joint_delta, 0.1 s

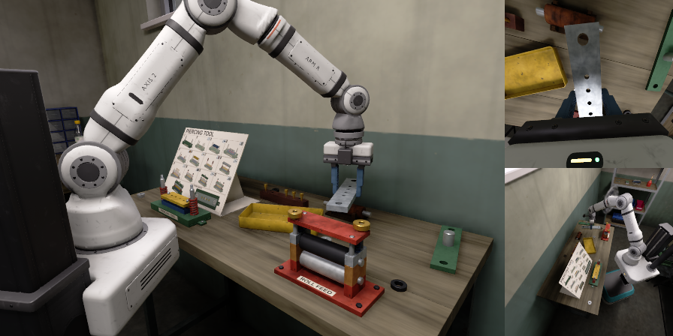R joints 66 35 94 0 51 -50, 289 -526 136, -1 0 -100, -28 -96 0, 47. Torso joints 540. Base. Camera -494 -453 402, 95 20 -25, 20 -98 -5

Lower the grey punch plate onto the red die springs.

R459441561500498506490 B500500500
